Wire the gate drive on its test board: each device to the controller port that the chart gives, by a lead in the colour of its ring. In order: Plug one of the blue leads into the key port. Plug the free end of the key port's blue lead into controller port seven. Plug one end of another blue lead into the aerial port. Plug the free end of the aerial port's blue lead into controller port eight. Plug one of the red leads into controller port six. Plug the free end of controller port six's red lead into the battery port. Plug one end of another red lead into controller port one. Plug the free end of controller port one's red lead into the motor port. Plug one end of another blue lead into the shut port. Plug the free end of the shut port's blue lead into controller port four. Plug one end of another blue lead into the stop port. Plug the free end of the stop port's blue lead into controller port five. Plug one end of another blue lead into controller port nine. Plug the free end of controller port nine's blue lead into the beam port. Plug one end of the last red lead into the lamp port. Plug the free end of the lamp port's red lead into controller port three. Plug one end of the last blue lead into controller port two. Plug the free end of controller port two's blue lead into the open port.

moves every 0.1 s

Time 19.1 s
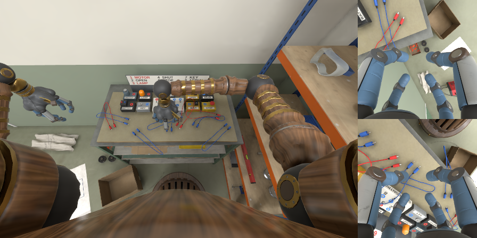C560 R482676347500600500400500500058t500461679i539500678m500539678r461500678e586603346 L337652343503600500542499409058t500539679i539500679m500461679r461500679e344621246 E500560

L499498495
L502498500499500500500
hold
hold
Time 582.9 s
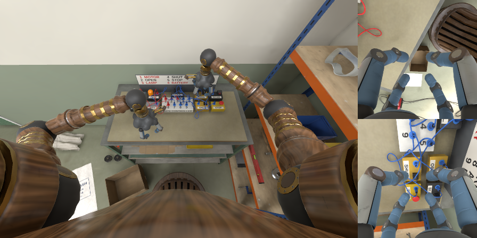C560 R540674406504599510570489570059t500461679i539500679m500539679r461500679e610621326 L456674331500600500596500471058t500539679i538500679m500461679r462500679e359619298 E500560

done
